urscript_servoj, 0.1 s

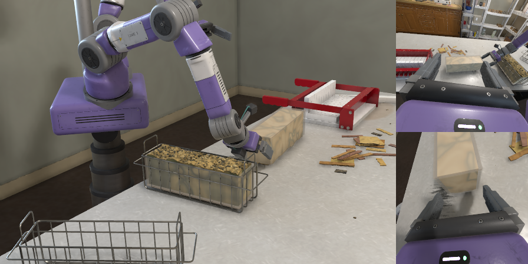R joints 41 50 -7 99 65 47 25, 452 -330 59, 49 60 -63, 77 -63 0, 94. L joints 2 14 -6 144 113 51 6, 420 51 332, 60 -76 -25, -79 -61 -7, 94. Torso joints 222. Camera 122 -1645 629, 12 93 -35, 99 -14 -4
servoj([0.7232, 0.8645, -0.1204, 1.7322, 1.1394, 0.8273, 0.4347]) # right
rq_move(0) # right
servoj([0.0302, 0.2468, -0.1114, 2.5124, 1.9655, 0.8885, 0.1035]) # left
rq_move(0) # left
set_torso([0.222])

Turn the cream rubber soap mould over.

servoj([0.7183, 0.8715, -0.1163, 1.7299, 1.1456, 0.8191, 0.4338]) # right
